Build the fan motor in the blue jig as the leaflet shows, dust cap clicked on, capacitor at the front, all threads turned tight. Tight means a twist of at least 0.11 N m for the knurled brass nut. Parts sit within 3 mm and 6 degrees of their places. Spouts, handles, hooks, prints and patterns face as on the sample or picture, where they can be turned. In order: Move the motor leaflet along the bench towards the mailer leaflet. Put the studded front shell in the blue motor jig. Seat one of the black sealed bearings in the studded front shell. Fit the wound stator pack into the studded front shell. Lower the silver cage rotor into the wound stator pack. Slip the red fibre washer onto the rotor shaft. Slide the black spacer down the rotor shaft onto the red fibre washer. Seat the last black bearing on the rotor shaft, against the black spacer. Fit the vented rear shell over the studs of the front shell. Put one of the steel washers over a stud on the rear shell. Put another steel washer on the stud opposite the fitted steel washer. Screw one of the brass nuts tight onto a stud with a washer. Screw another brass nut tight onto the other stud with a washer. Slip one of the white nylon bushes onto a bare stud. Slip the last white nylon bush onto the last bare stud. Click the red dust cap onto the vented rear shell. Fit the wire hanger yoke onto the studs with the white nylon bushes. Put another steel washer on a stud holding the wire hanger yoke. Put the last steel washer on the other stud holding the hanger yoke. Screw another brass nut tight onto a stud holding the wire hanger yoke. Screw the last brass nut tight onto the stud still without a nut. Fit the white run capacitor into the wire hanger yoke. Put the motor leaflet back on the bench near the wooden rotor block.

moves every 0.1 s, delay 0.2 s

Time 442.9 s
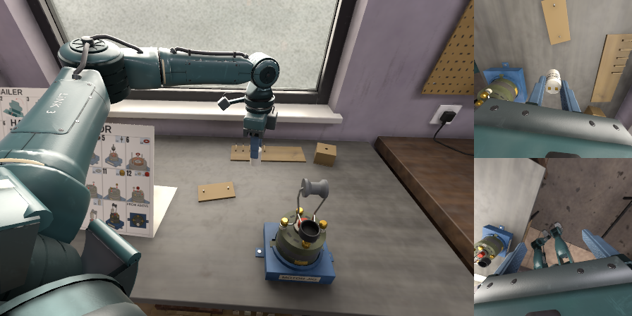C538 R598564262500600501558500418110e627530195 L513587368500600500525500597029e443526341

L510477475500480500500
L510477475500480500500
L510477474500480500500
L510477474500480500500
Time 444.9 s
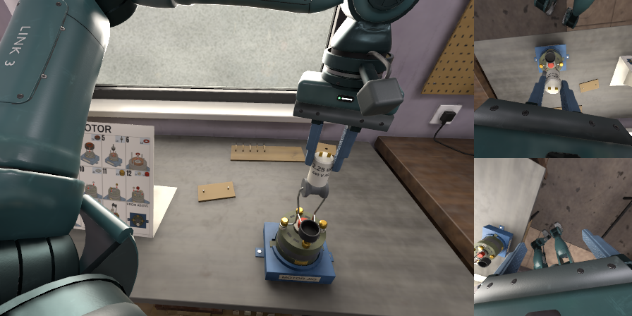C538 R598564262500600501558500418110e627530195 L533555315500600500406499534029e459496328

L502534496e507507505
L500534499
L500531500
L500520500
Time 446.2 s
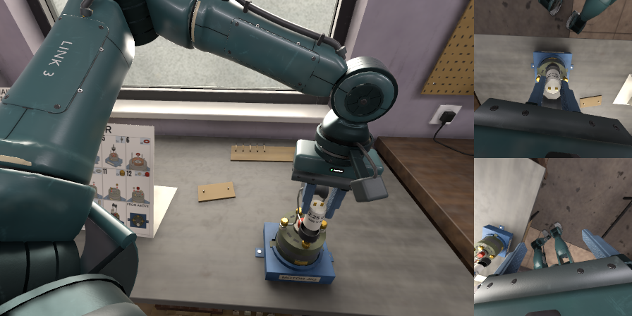C538 R598565262500600501558500418110e627530195 L535579312499600499403500525029e466501331

L500508500
L500511500
L500513500
L500508500e503500499
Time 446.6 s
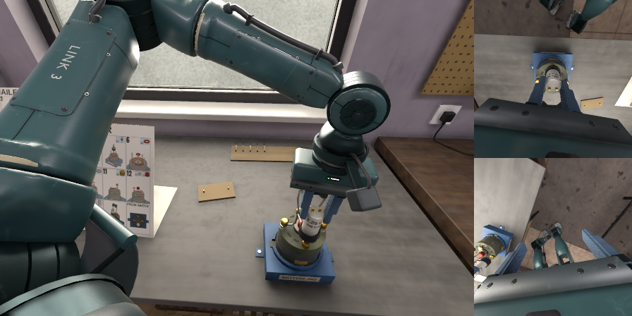C538 R598564262500600501558500418110e627530195 L535582312499600499403500525029e467503332

hold
hold
hold
L500500500500500500510
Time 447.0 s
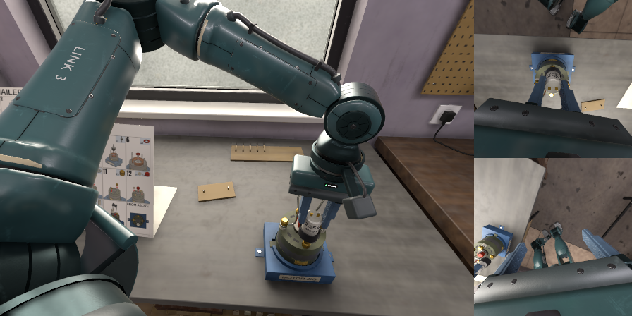C538 R598564262500600501558500418110e627530195 L535585312499600499403500525029e468503332

L500500500500500500508
hold
hold
L500499500
L500492500
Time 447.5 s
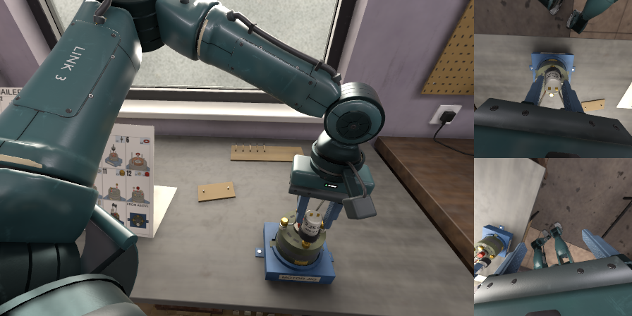C538 R598564262500600501558500418110e627530195 L535585312499600499403500525037e468503332

L500483500
L501473500
L500466500
L496459501500498501500
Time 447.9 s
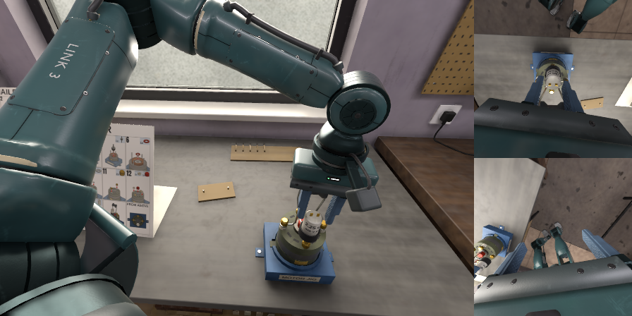C538 R598564262500600501558500418110e627530195 L535580312499600499403500525037e467502332

L491458502499494502493e486484490
L484469504498489503500
L478484506497484505500
L474495507496482506500
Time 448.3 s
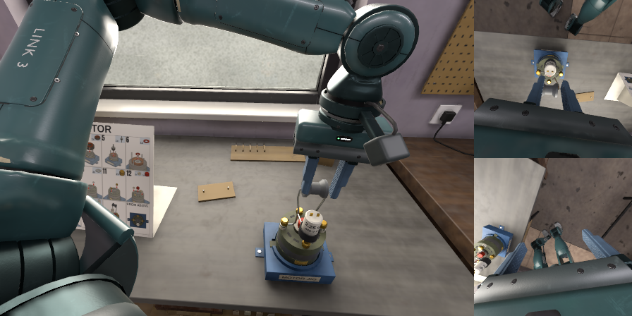C538 R598564262500600501558500418110e627530195 L532564312498600499402498520030e462497329

L474499507495482506500
L473502506495482505500
L473503506495481505500
L473505507494481504500e476504501
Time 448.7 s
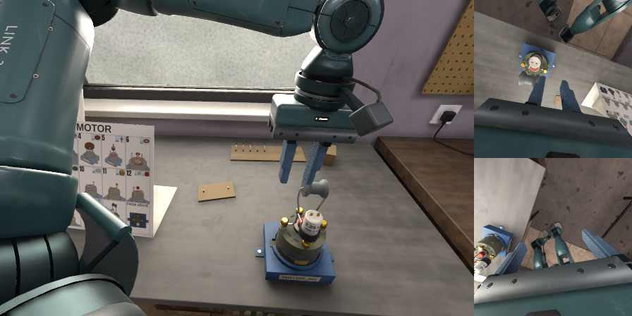C538 R598564262500600501558500418110e627530195 L522561315491599491401491495030e454496328

L473507507494481504500
L473508507494482504500
L473509506494482503500e472519505
L473510507493482502500e468524505
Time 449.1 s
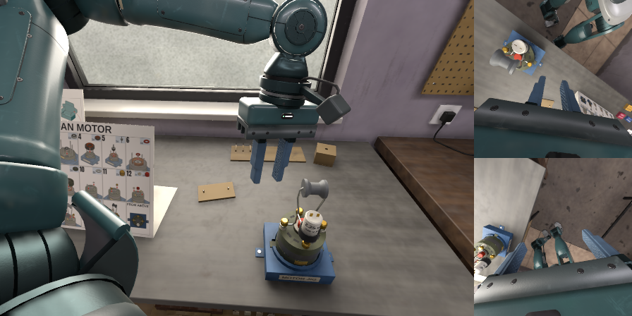C538 R598565262500600501558500418110e627530195 L511564317489597480406484469030e443498329

L473510507493482502500e467525503
L473510506493482502500e466528502
L472510506493482502500e465529499
L472510507493482501500
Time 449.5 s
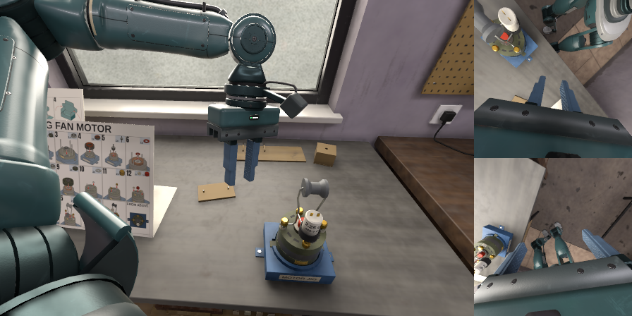C538 R598564262500600501558500418110e627530195 L499567320493595468418477448030e430507331

L472510507493482500500
L473510507493482499500e465531488
L473511507493482499500e467533486
L475515506494484499500
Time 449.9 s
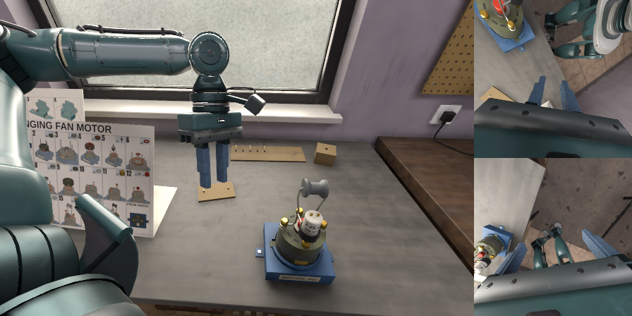C538 R598564262500600501558500418110e627530195 L488572323503591458435470431030e415519329

L479517505495487499500
L488512503497492500500
L495505501499497500500
L500501500
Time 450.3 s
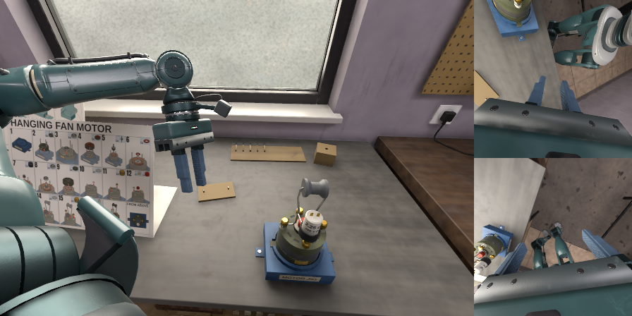C538 R598564262500600501558500418110e627530195 L478578325514587452450464421030e403531322

hold
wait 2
R500498500 L500497500
R500491500e500490500 L500491500e500491500
R500482500e500481500 L500482500e500481500
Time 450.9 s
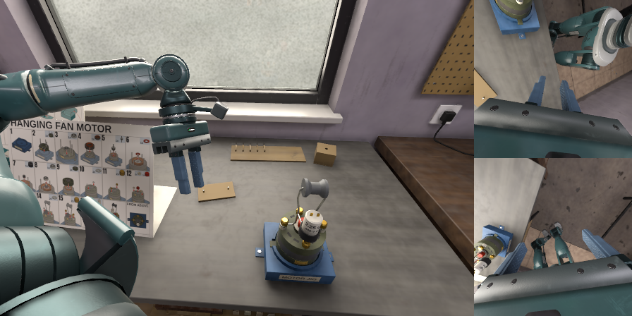C538 R598564262500600501558500418110e627530195 L478578325515587452451464421030e401533321

R500477500e500476500 L500477500e500476500
R500477500e500477500 L500477500e500477500
R500480500e500479499 L500480500e500478500
R500487500e500485499 L500487500e500485500
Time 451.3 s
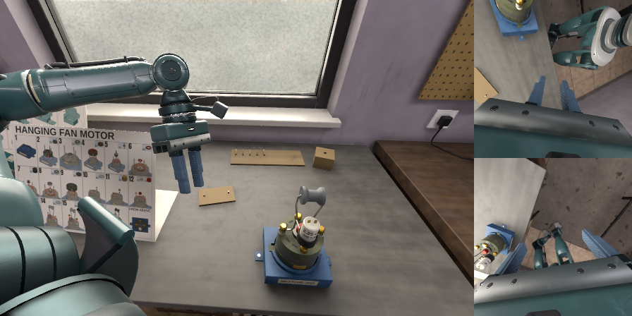C538 R598564262500600501558500418110e627530195 L478578325515587452451464421030e401533321

hold
hold
hold
hold
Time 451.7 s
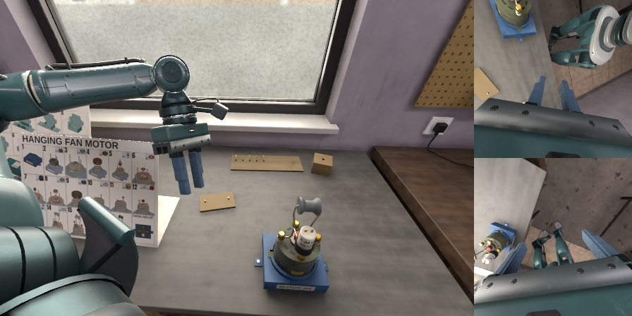C538 R598565262500600501558500418110e627530195 L478579325514587452451464421030e401533321

hold
B499502499
B496506497
B491511494
B488516491
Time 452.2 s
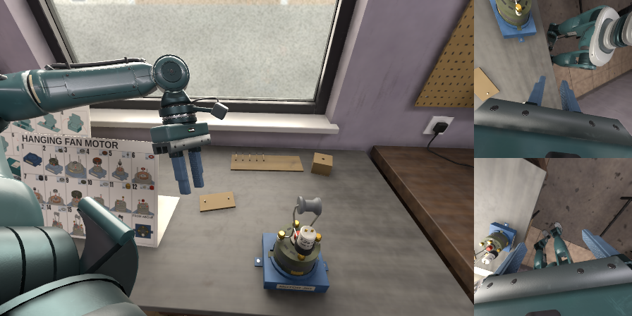C538 R598565262500600501558500418110e627530195 L478578325514587452451464421030e401533321

B484521488
B482525486
B479528484
B477531482
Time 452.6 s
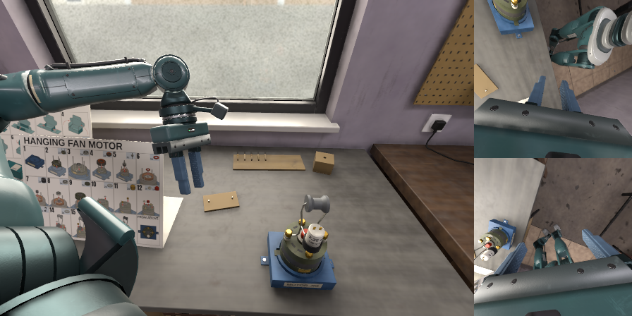C538 R598565262500600501558500418110e627530195 L478578325514587452451464421030e401533321

B475534481
B473537480
B472538479
B470539478
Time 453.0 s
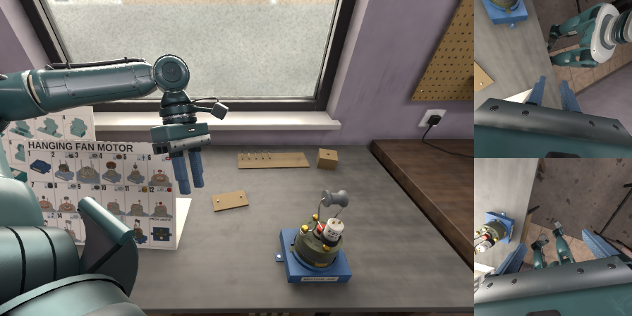C538 R598565262500600501558501418110e627530195 L478578325514587452451464421030e401533321

B471539478
B471539478
B472538478
B473537479
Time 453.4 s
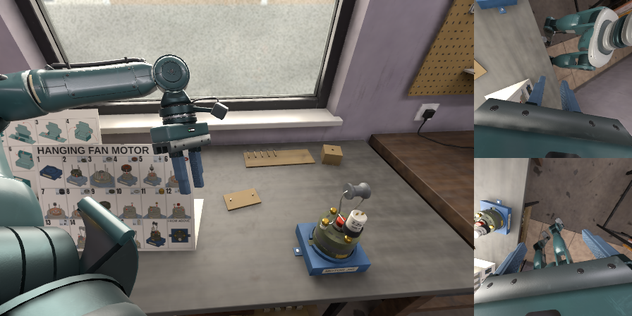C538 R598564262500600501558500418110e627530195 L478578325514587452451464421030e401533321

B474535481
B476532483
B478529484
B482525485
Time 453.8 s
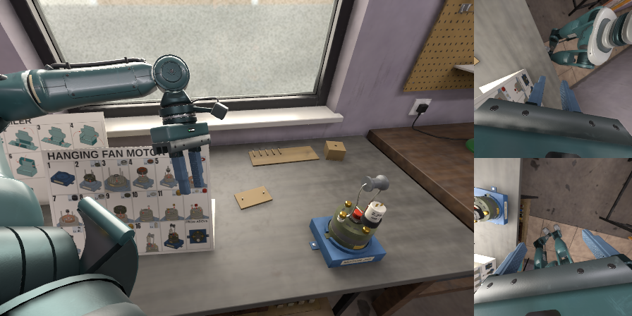C538 R598564262500600501558500418110e627530195 L478578325515587452451464421030e402533321

B485520488
B488517490
B491512493
B494507496
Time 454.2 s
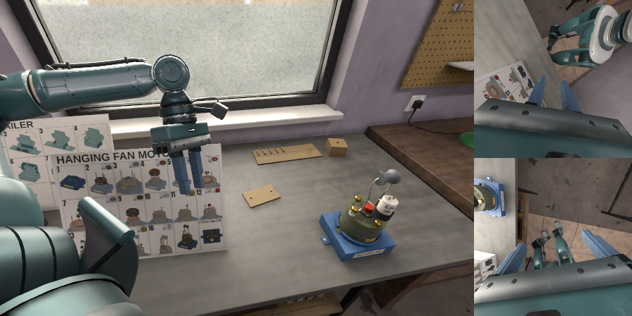C538 R598564262501600501558500418110e627530195 L478578325515587452451464421030e401533321

hold
hold
hold
hold
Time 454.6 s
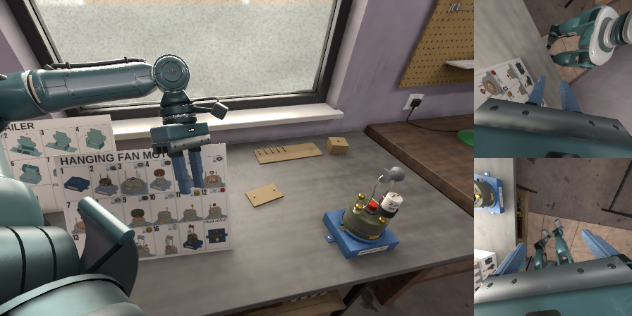C538 R598564262501600501558500418110e627530195 L478578325515587452451464421030e401533321

hold
hold
hold
L491496510498494499500
